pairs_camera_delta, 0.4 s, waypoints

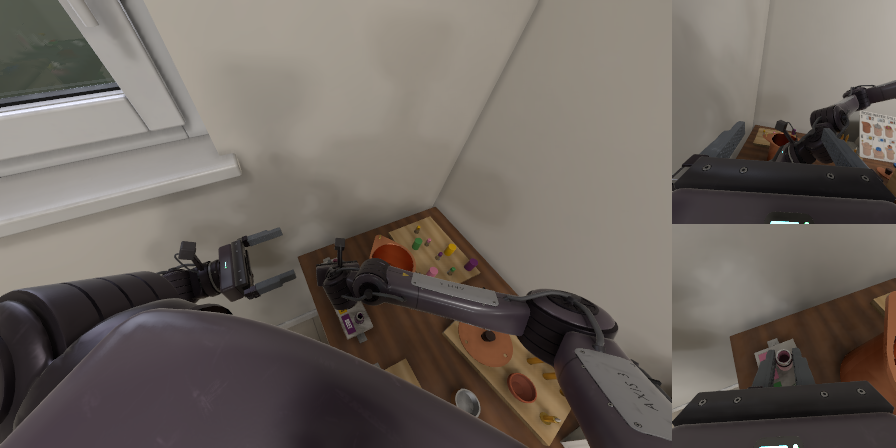R -2 120 685, -7 -9 99, 99 -9 6, 23. L -113 60 471, 92 -33 20, 38 66 -65, 110. Base. Camera 697, 0 -60 -80

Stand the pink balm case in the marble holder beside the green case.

R: position x=-1 y=+4 z=+23 rotation rx=+0.0 ry=-0.1 rz=-0.1 grip=-5 | L: position x=+0 y=+0 z=-1 rotation rx=+0.1 ry=-0.1 rz=+0.1 | base forward=+0 left=+0 turn_left=+0.0
